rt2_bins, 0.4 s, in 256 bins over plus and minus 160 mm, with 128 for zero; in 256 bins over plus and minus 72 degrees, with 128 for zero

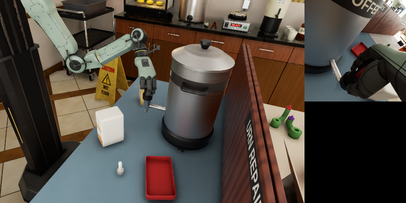R 624 89 198, 1 1 -100, 61 -79 0, 34, tips 20 29 149, 31 83 150, 8 82 150, -13 48 80. Camera 902 -739 726, -24 79 -56, 94 34 7

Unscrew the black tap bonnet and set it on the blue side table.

0 128 128 129 128 128 162 224 130 152 119 126 117 124 128 116 123 128 128 125
